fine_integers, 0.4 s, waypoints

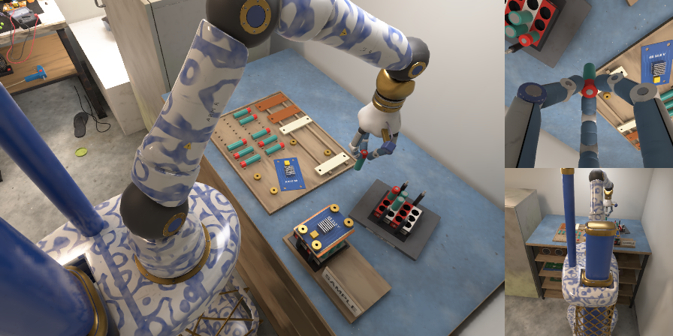R 541 -95 1025, -1 -2 -100, -30 95 -1, 14, tips 0 -14 146, 14 8 147, -13 7 147. Base. Camera 16 -317 1597, 38 48 -79, 79 -61 2
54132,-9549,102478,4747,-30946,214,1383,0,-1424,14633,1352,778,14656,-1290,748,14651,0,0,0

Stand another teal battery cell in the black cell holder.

59850,-22347,101369,6302,-30696,430,58,0,-953,14418,642,452,14342,-603,329,14338,2,-15,-2
